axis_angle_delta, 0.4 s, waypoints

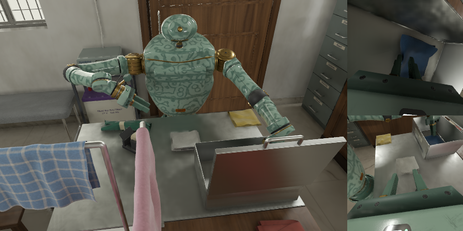R 482 -158 196, 7 82 -57, 99 1 14, 40. L 754 251 42, 29 -38 -88, 7 -91 42, 18. Base. Camera 1332 -43 769, -81 0 -59, 2 100 -3

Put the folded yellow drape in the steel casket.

right position: 0.0 0.0 0.0
left position: -0.4 1.0 2.0; gripper: 2.1
base: 0.0 0.0 0.0
